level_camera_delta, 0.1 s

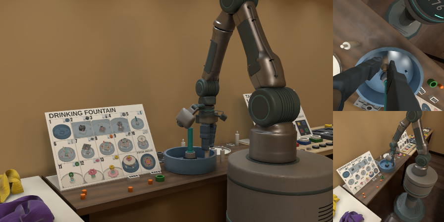R 161 376 1517, -2 100 -3, -60 -3 -80, 18. Base. Camera 470, 0 14 99, 100 1 0

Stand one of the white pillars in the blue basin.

R499504500500500500482 B500500500
